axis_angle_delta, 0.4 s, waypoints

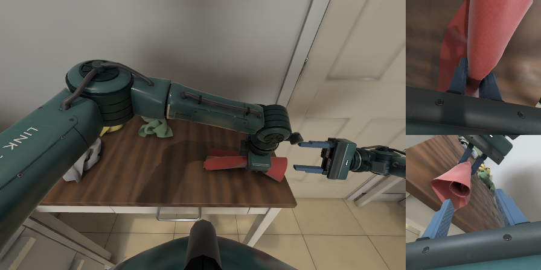R 424 -291 914, 14 99 -6, 41 0 91, 65. L 424 -144 885, 30 -4 -95, -95 12 -30, 18. Base. Head 0 42. Camera 113 0 1278, 74 0 -67, 0 -100 0

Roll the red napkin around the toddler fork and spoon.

right position: 0.0 0.0 0.0; rotation: -0.13 -0.99 0.05 41.3; gripper: 7.3
left position: -0.6 0.0 -0.6; rotation: 0.13 0.98 0.13 7.7; gripper: 1.3
base: 0.0 0.0 0.0
head: 0.0 0.4
